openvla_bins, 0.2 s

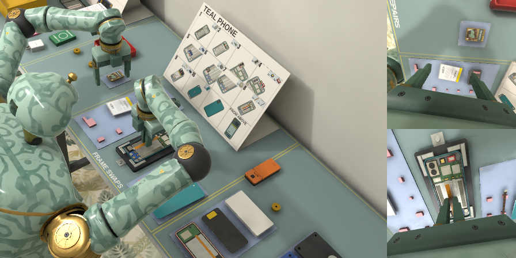R -143 36 1448, -11 67 73, 61 63 -48, 9. L -263 -168 1534, -10 68 73, 87 -30 40, 91. Base. Camera 1145, 10 -67 -74

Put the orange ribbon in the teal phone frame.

128 130 131 128 128 128 19 128 128 128 128 128 128 212 128 128 128
